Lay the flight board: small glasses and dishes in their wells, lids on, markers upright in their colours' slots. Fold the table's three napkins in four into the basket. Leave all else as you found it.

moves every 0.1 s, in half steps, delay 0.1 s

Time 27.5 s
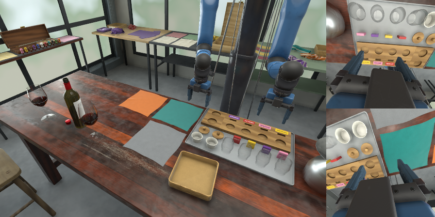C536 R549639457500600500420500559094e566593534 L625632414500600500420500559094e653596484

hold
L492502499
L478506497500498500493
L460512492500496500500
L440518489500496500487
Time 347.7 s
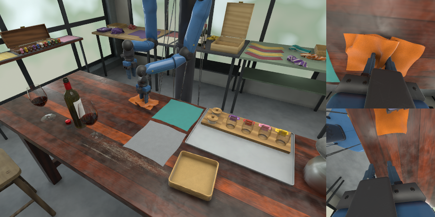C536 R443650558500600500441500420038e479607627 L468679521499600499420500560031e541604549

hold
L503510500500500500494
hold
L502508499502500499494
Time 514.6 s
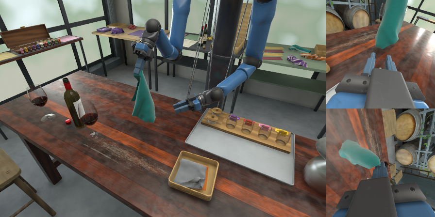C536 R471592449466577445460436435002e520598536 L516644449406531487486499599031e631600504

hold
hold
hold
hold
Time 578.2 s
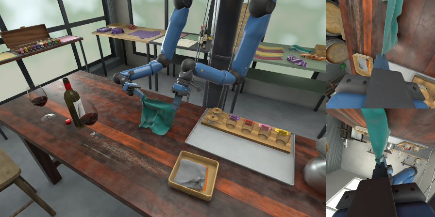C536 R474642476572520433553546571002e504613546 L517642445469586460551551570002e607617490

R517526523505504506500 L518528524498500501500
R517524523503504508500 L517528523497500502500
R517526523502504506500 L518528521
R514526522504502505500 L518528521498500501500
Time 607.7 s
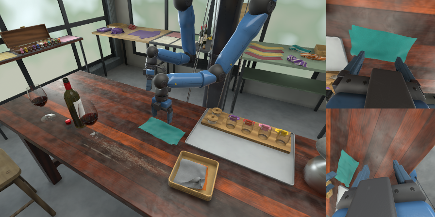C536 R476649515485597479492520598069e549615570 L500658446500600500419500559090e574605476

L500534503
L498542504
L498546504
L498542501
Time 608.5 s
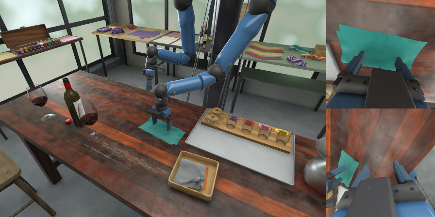C536 R476649515485597479492520598069e549615570 L499673447500600500420500559090e573604476

L500516500
L500516500
L501514502500502500500
L500512500
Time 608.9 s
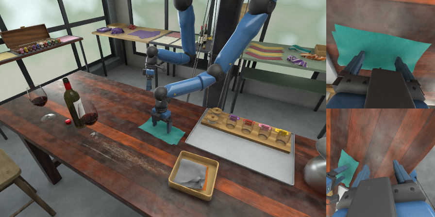C536 R476649515485597479492520598069e549615570 L499677446500600500420500559090e572604475

L500508500
hold
hold
hold
L501504502
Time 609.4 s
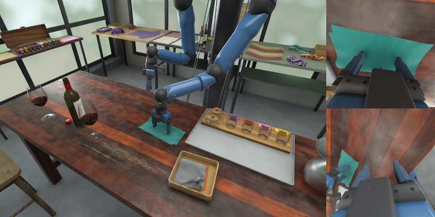C536 R476649515485597479492520598069e549615570 L499679446500600500420500560090e572603475

L501506502
L500506500
L500508500
hold
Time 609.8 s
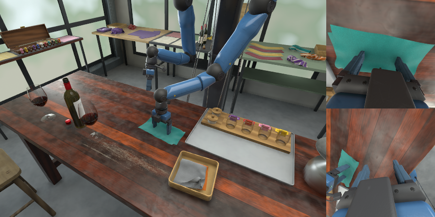C536 R477649515484597479492520598069e549615570 L499679447500600500420500560090e572603475

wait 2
R499500498 L501508502500500500495
hold
L502508499500500500495
hold
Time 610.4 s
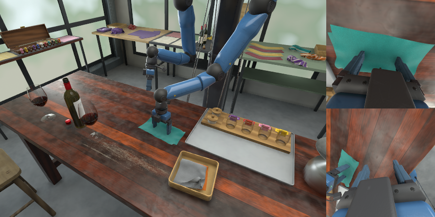C536 R477649515484597479492520598069e549615570 L499679447500600500420500560087e572603475

L501508502500500500497
hold
L503508500500500500497
hold
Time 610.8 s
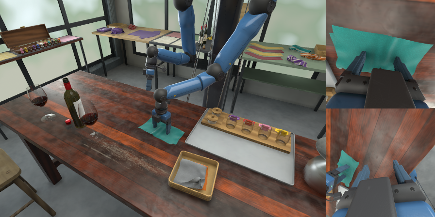C536 R477649515484597479492520598069e549615570 L499679447499600499420500560080e572603475

L503510500502500499494
hold
L502508499500500500495
hold
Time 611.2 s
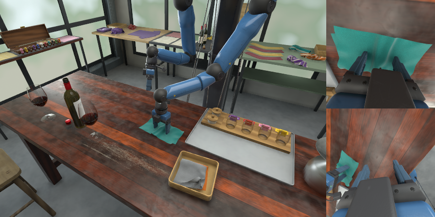C536 R477649515484597479492520598069e549615570 L499679447500600500420500560071e571603475

L502510499500500500494
hold
L503508500500500500495
hold
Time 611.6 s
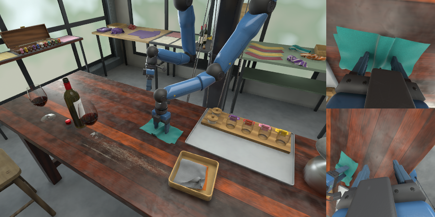C536 R477649515484597479492520598069e549615570 L499679446500600500420500560061e571603475

L502508499500500500494
hold
L503510500500500500495
hold
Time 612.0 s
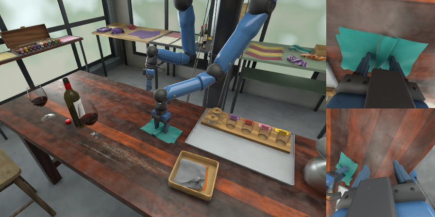C536 R477649515484597479492520598069e549615570 L499679446499600499420500560051e571603475

L503508500502500499494
hold
L502510499500500500495
hold
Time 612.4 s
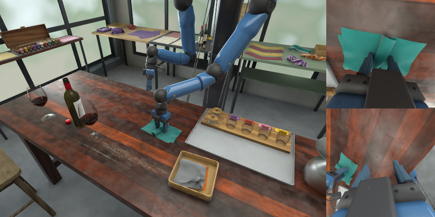C536 R477649515484597479492520598069e549615570 L499679446500600500420500560041e571603475

L503508500
hold
hold
hold
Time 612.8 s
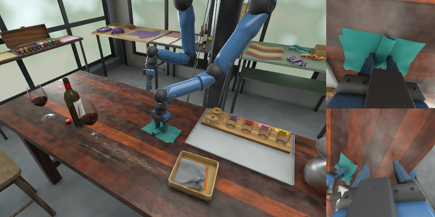C536 R477649515484597479492520598069e549615570 L499679446500600500420500560041e571603475

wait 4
L502506499500500500495
hold
L502508499
hold
hold
hold
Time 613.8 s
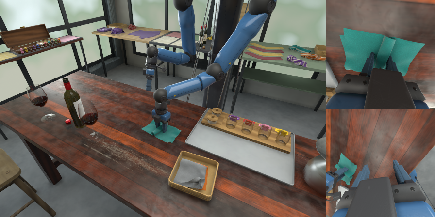C536 R477649515484597479492520598069e549615570 L499679446499600499420500560036e571603475

L501508502500500500496
hold
L503508500500500500495
hold
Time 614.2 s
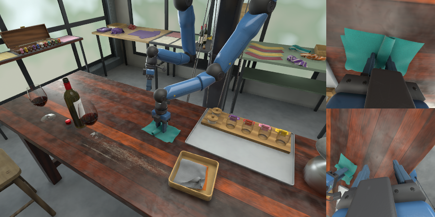C536 R477649515484597479492520598069e549615570 L499679446499600499420500560032e571603475

L502508499502500499496
hold
L502508499500500500495
hold
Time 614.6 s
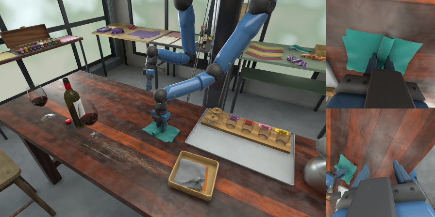C536 R477649515484597479492520598069e549615570 L499679446500600500420500560025e571603475

L500508500500500500496
hold
L502508499500500500495
hold
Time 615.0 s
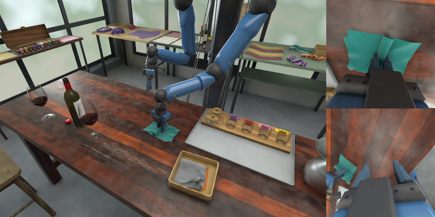C536 R477649515484597479492520598069e549615570 L498679446500600500420500560017e571603475

L503508500500500500495
hold
L502508499500500500493
hold
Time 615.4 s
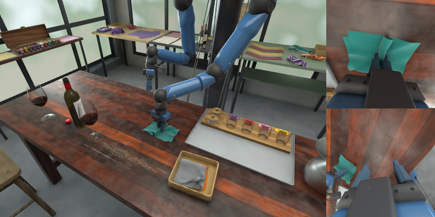C536 R477649515484597479492520598069e549615570 L498679446499600500420500560013e571603475

L502508499500500500495
L502508499500500500495
L503508498500500500495
hold
hold
L503510500
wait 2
L503508498
hold
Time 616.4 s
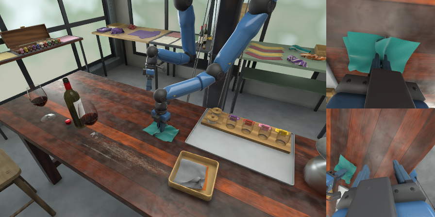C536 R477649515484597479492520598069e549615570 L498679446499600500420499560010e571603475

hold
L502500499
hold
L502500499
L503496500500498500500
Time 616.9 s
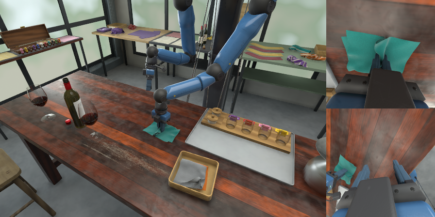C536 R476649515485597479492520598069e549616570 L498679446499600500420499560010e571603475

L501492502
L501490502
L500484500
L500480500
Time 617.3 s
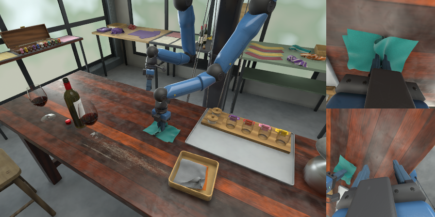C536 R476649515485597479492520598069e549615570 L499677446499600500419499559010e572603475

L500476500
L500476500
L500476500
L500476500
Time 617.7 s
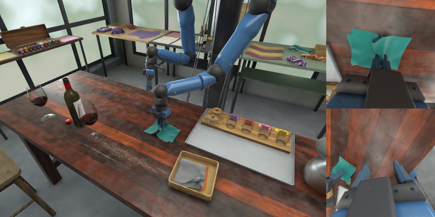C536 R476649515485597479492520598069e549615570 L499672446499600500419499559010e573604475

L500476500
L500476500
L500478500
L500480500
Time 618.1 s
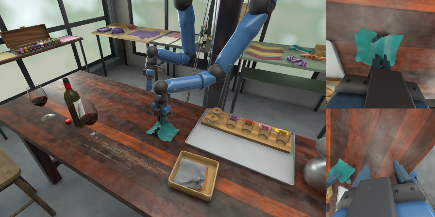C536 R476649515485597479492520598069e549615570 L498667446499600500419499559010e573604476

L500488500
hold
hold
hold
L500488500500498500500
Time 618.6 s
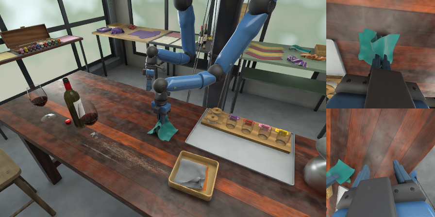C536 R476649515485597479492520598069e549615570 L498665446499600500419499559010e573604476

L500474497
L500464497500496500500
L500458497500494497500
L500454497500494497500
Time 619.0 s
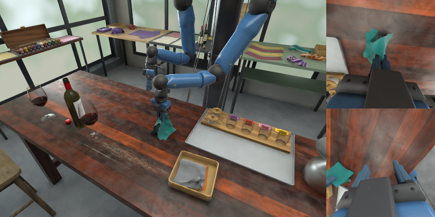C536 R476649515485597479492520598069e549615570 L499659445499600500418500557010e573604476

L501456494500494500500
L504460485498492501500
L504464475498488501500
L504472462496480505500
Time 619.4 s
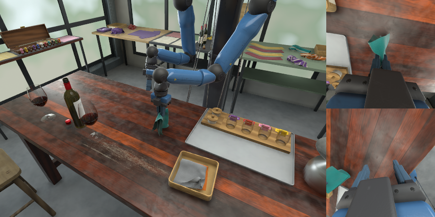C536 R476649515485597479492520598069e549615570 L499649443499600499415500552010e572603474

L506482451496472508500
L507488442494470509500
L506490441493470508500
L508490440493470508500
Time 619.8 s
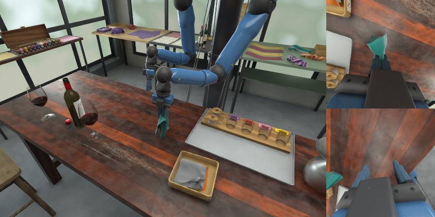C536 R476649515485597479492520598069e549615570 L500645432494600495406496534010e573603471

L508490440493470508500
L506490441493470510500
L508490440493470510500
L509490438493470508500
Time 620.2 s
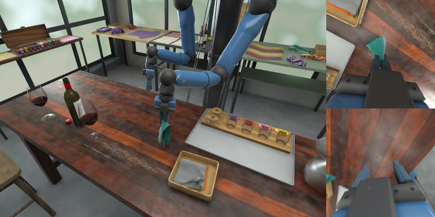C536 R476649515485597479492520598069e549615570 L502643418489599488401491511010e574602467

L509490438493472508500
L508490440493472508500
L508490440493470508500
L509490438493470508500
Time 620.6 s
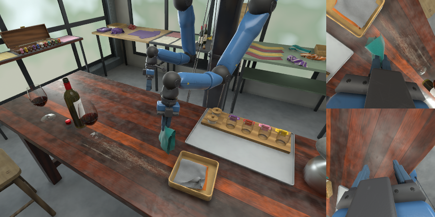C536 R476649515485597479492520598069e549615570 L504641405487597481402485490010e575601463

L511490440493470510500
L512492442493470510500
L513492441493470508500
L515494439493472508500
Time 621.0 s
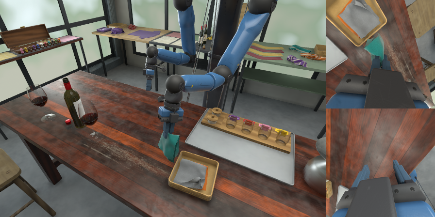C536 R476649515485597479492520598069e549615570 L506640391486595473408478468010e575599458

L516496441494472509500
L519496441497472512500
L521498440498472514500
L522502442498472514500
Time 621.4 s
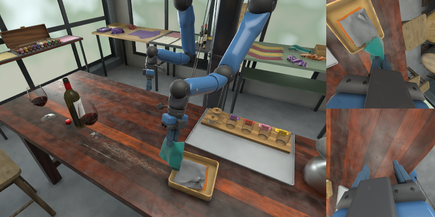C536 R476649515485597479492520598069e549615570 L510639378485593467419470450010e575596453

L523500441498472514500
L524500442499472513500
L526504444501472514500
L527504443499472516500
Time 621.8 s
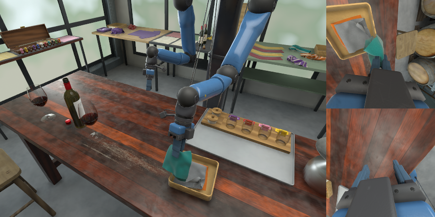C536 R476649515485597479492520598069e549615570 L515639365484592463435462434010e577594447

L527504443498472514500
L527504443498472514500
L527504445498472514500
L522502456498478511500
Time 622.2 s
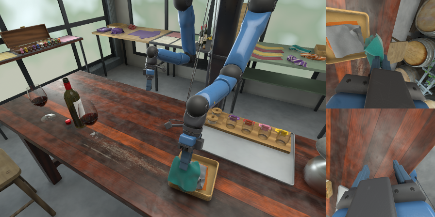C536 R476649515485597479492520598069e549615570 L521641352482589459456455422010e579591441

L516502468500484507500
L509500481
L502500496498498501500
hold
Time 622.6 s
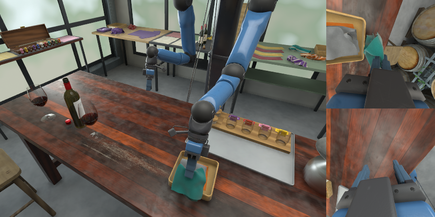C536 R476649515485597479492520598069e549615570 L524641346482588457466453418010e580588437

hold
hold
hold
hold
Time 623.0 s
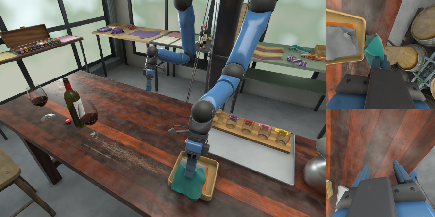C536 R476649515485597479492520598069e549615570 L524641346482588456466453419010e580588438

hold
L500498500
hold
hold
hold
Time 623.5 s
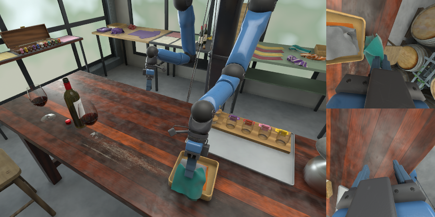C536 R476649515485597479492520598069e549615570 L524641346482588456466453419010e580588438

hold
L501510504498500501500
L503522508497500502500
L506528511494500502500
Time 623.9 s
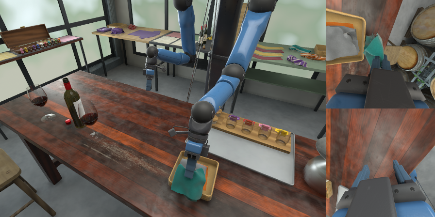C536 R476649515485597479492520598069e549615570 L524643347481588456466452419010e580589438

L505528514491500504500
L509530518492500503500
L510526520492500503500
L509522523494500502500
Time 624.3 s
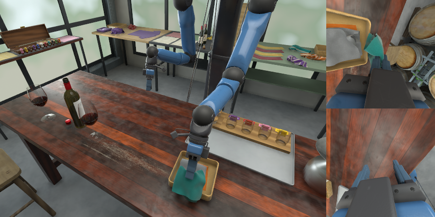C536 R476649515485597479492520598069e549615570 L526649350480585451468447422010e583595443

L511520524496500501500
L512516526494500502500
L513514528
L513514528497500502500
